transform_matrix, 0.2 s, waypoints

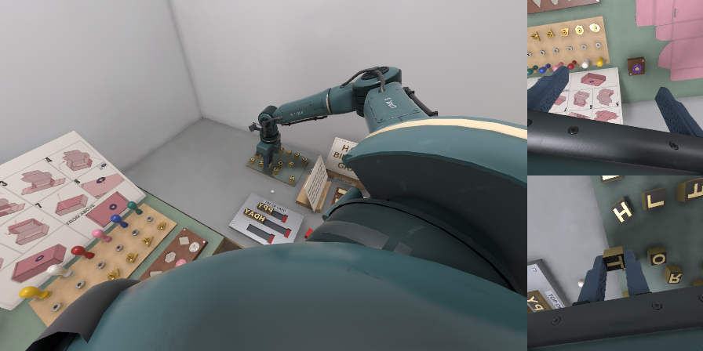R 472 -411 73, 1 0 -100, 33 -94 0, 23. L 433 392 400, 0 0 -100, 0 100 0, 110. Base. Head -41 49. Camera 88 -51 594, 49 -43 -75, -66 -75 0
right matrix: 0.945 0.328 0.005 0.472 0.328 -0.945 -0.002 -0.411 0.004 0.004 -1.000 0.073; gripper: 0.023
left matrix: -1.000 -0.001 0.000 0.433 -0.001 1.000 0.000 0.392 0.000 0.000 -1.000 0.400; gripper: 0.110
base: 0.000 0.000 0.000
head: -0.716 0.856

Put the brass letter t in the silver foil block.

right matrix: 0.943 0.332 0.003 0.435 0.332 -0.943 -0.001 -0.379 0.003 0.002 -1.000 0.076; gripper: 0.000
